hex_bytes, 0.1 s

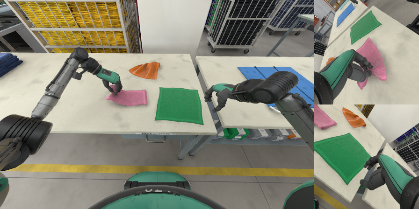R 239 363 283, 0 100 1, -17 -1 99, 42, tips 15 18 124, 24 75 126, 6 75 125, -10 40 66, -21 39 60. L -235 425 421, -5 100 -1, -100 -5 -5, 2, tips 15 -32 125, 26 -48 124, 6 -50 125, -10 -43 56, -22 -42 51. Base. Head 0 45. Camera 1283, 0 79 61, 100 0 0

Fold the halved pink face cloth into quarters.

8008008008008008009018008008008008008008008008008008008008008008007FF7BF7BB7D07F97FCFFF7FF7E87F8800800800800800800800800800800800800800800800800800
